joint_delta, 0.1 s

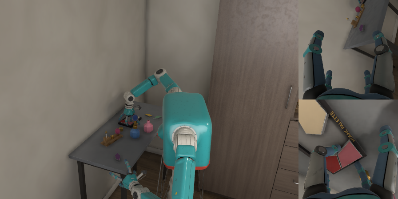R joints 55 92 -78 105 89 -61 -45, 381 -494 28, 1 -1 -100, 32 95 -1, 50, tips 0 -32 124, 84 0 117, 0 31 124, -85 0 117. L joints 4 64 -47 124 26 13 89, 345 167 74, 53 -84 -7, -82 -50 -28, 126, tips 0 73 123, 73 0 123, 0 -73 123, -73 0 123. Torso joints 391. Base. Camera 172 1425 1098, 3 -91 -41, -100 -4 2

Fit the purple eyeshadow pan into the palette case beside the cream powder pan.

R502503502504502497500501t500500500i500500500m500500500r500500500
